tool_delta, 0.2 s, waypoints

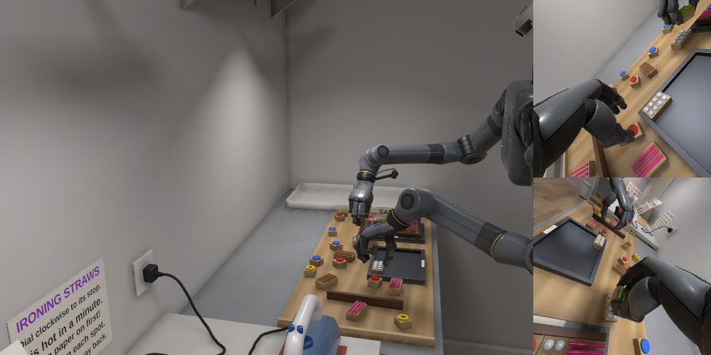R 311 611 1668, -4 100 -7, -52 -8 -85, 27, tips 17 26 123, 26 69 124, 6 70 124, -14 42 56. L 294 618 1364, -3 100 1, 84 3 -54, 42, tips 17 -17 123, 26 -76 125, 6 -76 125, -13 -40 67. Base. Camera 709, -1 26 97, 100 3 0

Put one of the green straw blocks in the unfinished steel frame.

R538540503494502490485t500509498i500495499m500496498r500500500 L492502508496500503499t500500500i500500500m500500500r500500500 B500500500
